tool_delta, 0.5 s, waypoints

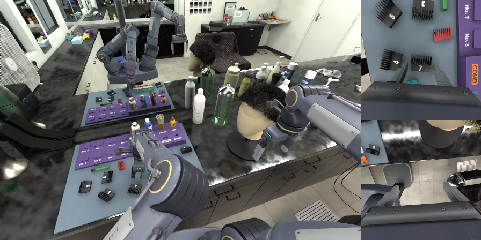R 315 439 315, 0 100 0, 96 0 29, 110. L -195 643 362, -26 97 -3, -12 0 99, 64. Base. Camera 682, 0 67 74, 100 0 0

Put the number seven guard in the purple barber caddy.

R500500500500500500500 L500500513500500500500 B500501500
